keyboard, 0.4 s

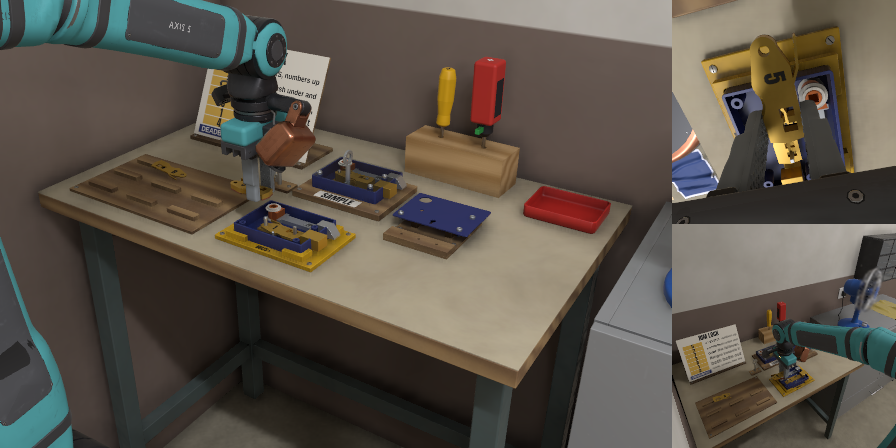R -118 516 1072, 1 100 0, 55 -1 83, 26. Camera 582, 0 47 88, 100 0 0

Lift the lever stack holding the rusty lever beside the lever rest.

> a62 f22 w57 x9
